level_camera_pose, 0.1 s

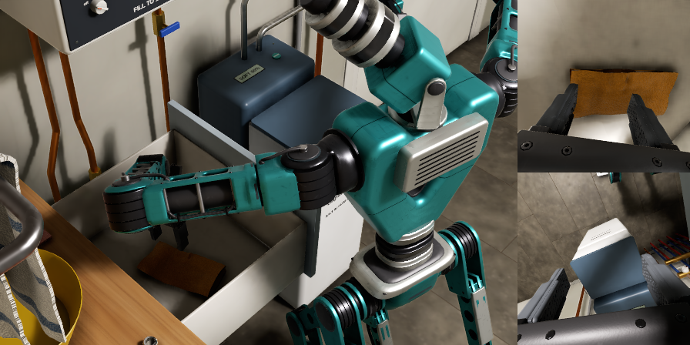R 263 1023 1413, 0 100 0, -84 0 -54, 94. L -196 1337 1123, 10 99 -6, 85 -12 -51, 65. Camera 2041, 0 71 71, 100 0 0
R566756603500600500416500446094 L451834531510599494585488449065

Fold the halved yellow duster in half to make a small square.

L448837532509599494584489447062
